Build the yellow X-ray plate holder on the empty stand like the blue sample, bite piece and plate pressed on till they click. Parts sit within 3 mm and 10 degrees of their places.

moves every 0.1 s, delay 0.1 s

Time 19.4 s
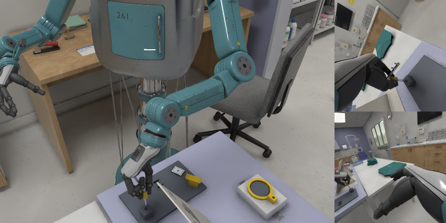C538 R393641441573557462459493409096t515488623i521606624m504606625e382628551 L484666373520594474580500560002t515467625i516444626m506457573e551618445

L500499500t501488497m500500497
L500496500m500500497
L500491500i501511497m500500497
L500484500
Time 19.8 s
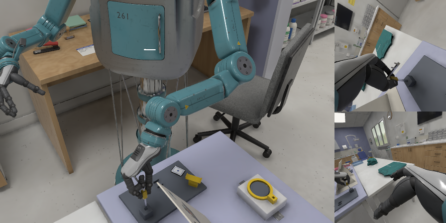C538 R393641441573557462459493409096t515488623i521606624m504606625e382628551 L484665373520594474580500560001t516466624i516443626m506456569e551618445

L502477500i502512496m500500497
L507472501
L514471501
L525475501i501511496m500500497
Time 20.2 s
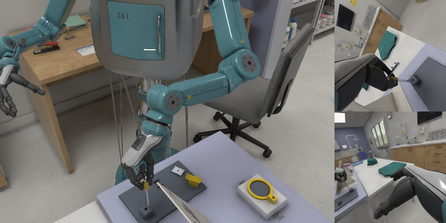C538 R393641441573557462459493409096t515488623i521606624m504606625e382628551 L486656373520594473580500560002t515466625i516444626m506456567e553616443

L536481502
L545488503
L549492503m500499498
L551495503501500500500
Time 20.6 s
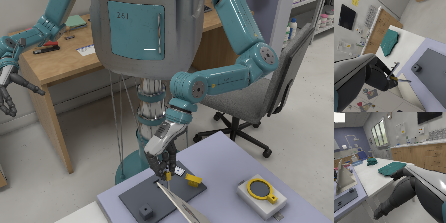C538 R393641441573557462459493409096t515488623i521606624m504606625e382628551 L503647374520594473580500560002t515466625i516444626m506456564e566612445

L552497502e541483515
L552499503
L552500503501501500500
L551500503
